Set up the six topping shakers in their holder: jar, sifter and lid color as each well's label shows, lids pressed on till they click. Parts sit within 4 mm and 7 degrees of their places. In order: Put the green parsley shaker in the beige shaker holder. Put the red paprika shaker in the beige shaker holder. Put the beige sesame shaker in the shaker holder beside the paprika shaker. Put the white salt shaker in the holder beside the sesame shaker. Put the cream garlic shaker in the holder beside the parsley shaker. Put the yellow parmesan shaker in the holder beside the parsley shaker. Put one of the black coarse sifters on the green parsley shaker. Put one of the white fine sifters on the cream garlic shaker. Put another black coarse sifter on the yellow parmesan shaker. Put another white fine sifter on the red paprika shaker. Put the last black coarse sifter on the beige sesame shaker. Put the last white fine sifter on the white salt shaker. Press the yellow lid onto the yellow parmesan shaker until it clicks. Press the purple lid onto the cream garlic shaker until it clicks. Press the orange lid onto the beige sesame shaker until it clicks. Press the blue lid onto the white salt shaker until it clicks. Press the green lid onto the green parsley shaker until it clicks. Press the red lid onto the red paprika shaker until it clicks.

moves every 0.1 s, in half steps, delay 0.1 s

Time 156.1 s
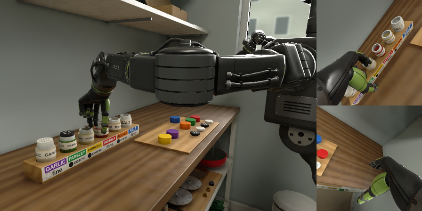C512 R606521564500600500430500571096t515488623i521606624m504606625r487607622l472604602e691504534 L458557426497600499563501422061t515491624i524415625m507415625r490460566l479461559e510509341

L588514558
L591514559e483508525
L588514558
L588512558501500497500
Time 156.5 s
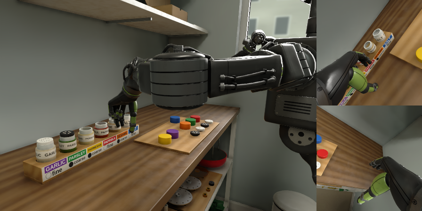C512 R606521564500600500430500571096t515488623i521606624m504606625r487607622l472604602e691504534 L475560438498600499563501422061t515491624i524415625m507415625r490460566l479461559e508510344

L591514559
L588512558
L588512556e474526571
L588514556
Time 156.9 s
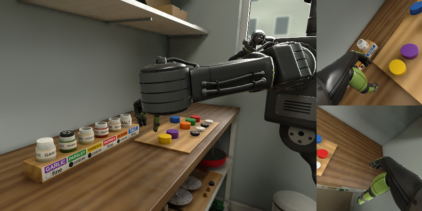C512 R606521565500600500430500571096t515488623i521606624m504606625r487607622l472604602e691504534 L497563453499600500563501422061t515491624i524415625m507415625r490460566l479461559e501517359

L591514559
L588514558
L588514558501500497500
L590514557e502534608
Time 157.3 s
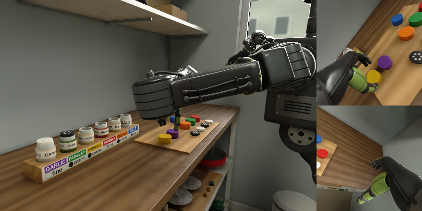C512 R606521565500600500430500571096t515488623i521606624m504606625r487607622l472604602e691504534 L517567466499600500563501422061t515491624i524415625m507415625r490460566l479461559e498526381

L588512556e509528609
L582512552e517526604
L571512545
L554508534
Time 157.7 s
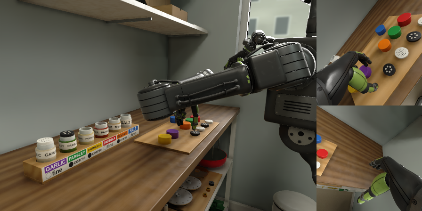C512 R606521565500600500430500571096t515488623i521606624m504606625r487607622l472604602e691504534 L535570479499600500563500422061t515491624i524415625m507415625r490460566l479461559e501532404

L535504522
L518500509
hold
hold
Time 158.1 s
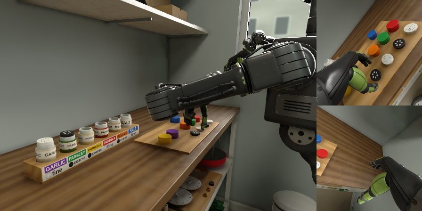C512 R606521565500600500430500571096t515488623i521606624m504606625r487607622l472604602e691504534 L542571484499600500563500422061t515491624i524415625m507415625r490460566l479461559e504534410

hold
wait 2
L499498496
hold
L499500496
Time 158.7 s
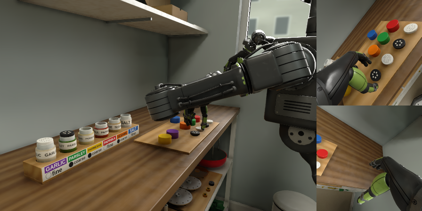C512 R606521565500600500430500571096t515488623i521606624m504606625r487607622l472604602e691504534 L542571483500600500563500422061t515491624i524415625m507415625r490460566l479461559e503534409

hold
hold
hold
L499510496499502498500t500494500i500506500m500505500
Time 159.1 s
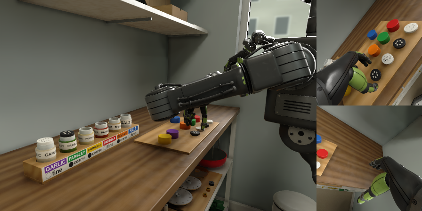C512 R606521565500600500430500571096t515488623i521606624m504606625r487607622l472604602e691504534 L542571483500600500563500422061t515491624i524415625m507415625r490460566l479461559e503534409

L499522496
L499526496i500506500m500505500
L501524496t500496500i500505500m500505500
L501518496t500496500i500505500m500505500
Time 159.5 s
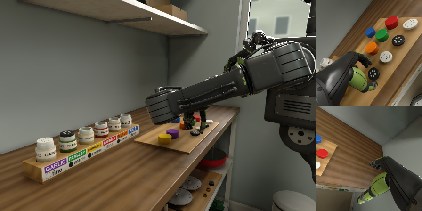C512 R606521565500600500430500571096t515488623i521606624m504606625r487607622l472604602e691504534 L542576483500600500562499422050t515486624i524421625m507420625r490460566l479461559e504536408

L501512497t500496500i500505500m500505500
Lt500496500i500504500m500505500
Lt500496500i500504500m500505500
L499498498t500496500i500504500m500505500
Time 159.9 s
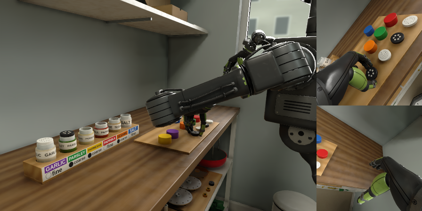C512 R606521565500600500430500571096t515488623i521606624m504606625r487607622l472604602e691504534 L542578483500600500562499422039t515481624i524427625m507427625r490460566l479461559e504537407

Lt500501500i500504500m500505500
Lt500498500i499500500m500501500
L499494496t500490499i499502500m500503499r500500499l500500499
L496478495t501482497i499505499m499505498r500500497l501500497
L486460490t501482496i499507498m499508497e488474496
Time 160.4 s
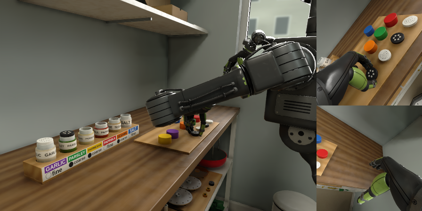C512 R606521565500600500430500571096t515488623i521606624m504606625r487607622l472604602e691504534 L541578483500600500562499422036t515480625i524429625m507429626r490460565l479461559e504536407

L461454480t501482496i499510498m500511497r500500497e477464470
L436456467r500500497l500500498e473462440
L420464458l500500498e475464418
L411470453r500500497l500500498e480464407
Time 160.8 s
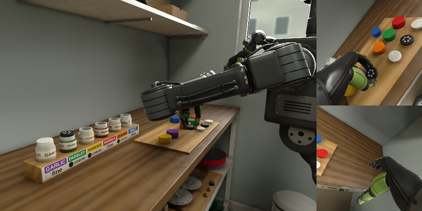C512 R606521565500600500430500571096t515488623i521606624m504606625r487607622l472604602e691504534 L531568478500600500562500422034t515479624i524429625m507429626r490460561l479461556e499528395

L409476451r500499497l500499498e488466407
L408480454
L408480454r500499498l500499498
L405482453
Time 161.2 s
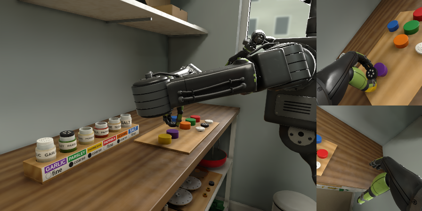C512 R606521565500600500430500571096t515488623i521606624m504606625r487607622l472604602e691504534 L511564468501600500562499422034t515479624i524430625m507430626r490459558l479460553e498521375

L408480454
L409482453r499499499l500499499
L408480454
L408480454
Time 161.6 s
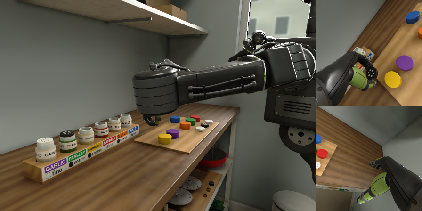C512 R606521565500600500430500571096t515488623i521606624m504606625r487607622l472604602e691504534 L493561459501600500562499422034t515479624i524430625m507430626r490459557l478459552e500517363

L408480454r500499499
L409482453501498502500e510480469
L408482454
L408480454
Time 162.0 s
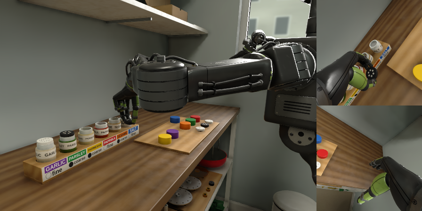C512 R606521564500600500430500571096t515488623i521606624m504606625r487607622l472604602e691504534 L472557449501600500563499422034t515479624i524430625m507430626r490458556l478458551e502513355

L409480453
L412482455
L420488460
L431494465
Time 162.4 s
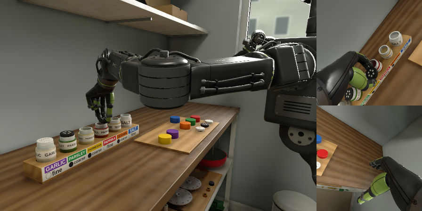C512 R606521564500600500430500571096t515488623i521606624m504606625r487607622l472604602e691504534 L449553438500600500563500422034t515479624i524430625m507430626r490458556l478458551e503512354

L448502474
L469508483
L487506492
hold
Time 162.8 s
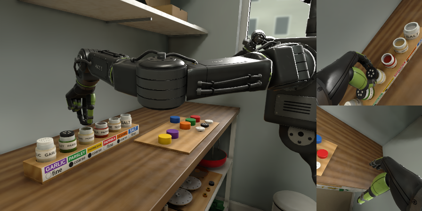C512 R606521564500600500430500571096t515488623i521606624m504606625r487607622l472604602e691504534 L439554433500600500563500422034t515479624i524430625m507430626r490458556l478458551e502513356

hold
hold
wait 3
L504496501
hold
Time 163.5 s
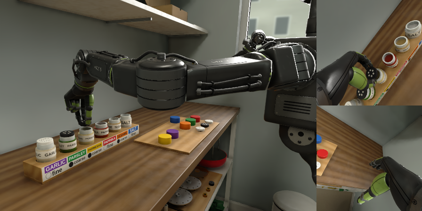C512 R606521564500600500430500571096t515488623i521606624m504606625r487607622l472604602e691504534 L439554433500600500563500422034t515479624i524430625m507430626r490458556l478458551e502513356

hold
hold
L501506497
L503514497
L504516499501500502500
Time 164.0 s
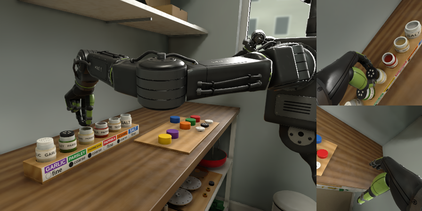C512 R606521564500600500430500571096t515488623i521606624m504606625r487607622l472604602e691504534 L439555433500600500563500422034t515479624i524430625m507430626r490458556l478458551e502513356

L502514499
L502512499
L502508499
L502504499
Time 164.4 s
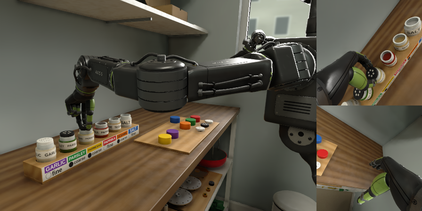C512 R606521564500600500430500571096t515488623i521606624m504606625r487607622l472604602e691504534 L439558433499600500563500422034t515479624i524430625m507430626r490458556l478458551e502514356

hold
hold
hold
hold
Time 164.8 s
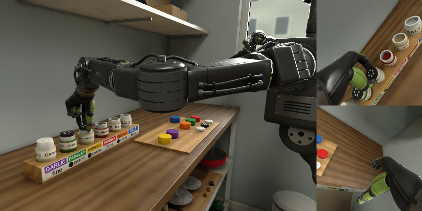C512 R606521564500600500430500571096t515488623i521606624m504606625r487607622l472604602e691504534 L439559433499600500563500422034t515479624i524430625m507430626r490458556l478458551e502514356

Lt500491498i500504499m500505498
L502496499t500501500i500501500m500501500
Lt500502500i500498500m500498500
Lt500503500i500495500m500496500
L501492497t500509500i500489500m500488500r500501502l500501501
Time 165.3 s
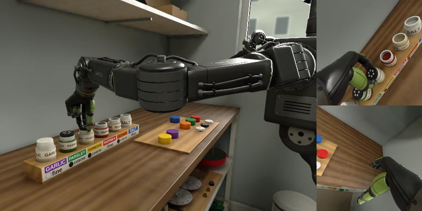C512 R606521564500600500430500571096t515488623i521606624m504606625r487607622l472604602e691504534 L439559434499600500563500422038t515481625i524428625m507428626r490458556l478458551e502514356

L504486499t500512500i500487500m500486500r500503503l500500503
L515480507500502500500t500508500i499491500m500490500r500501506l500501504
L531476517m500497500r500501504
L552482528500504500500i500499500r500500503l501502504
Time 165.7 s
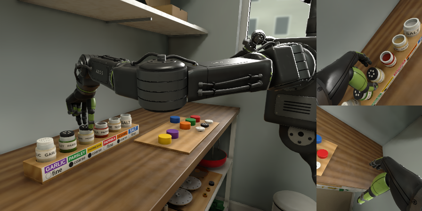C512 R606521564500600500430500571096t515488623i521606624m504606625r487607622l472604602e691504534 L441556435499600500562500422061t515492625i524415625m507415626r490460561l478459555e502513355

L573492540500504500500r500500502e501490496
L584502547500506500500m500500499r500500502l501501503
L587508550500506500500r500500502
L590514551499506498500r500500502l500500502
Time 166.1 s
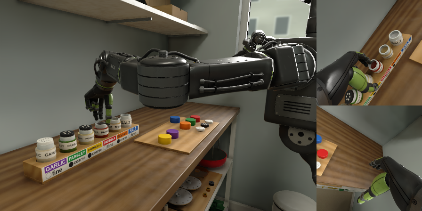C512 R606521564500600500430500571096t515488623i521606624m504606625r487607622l472604602e691504534 L455555443499600500560500420061t515492625i524415625m507415626r490460563l479461558e503512354

L590514551502506499500r500500502
L587514550500506500500
L589512549499506498500
L589512549499506498500
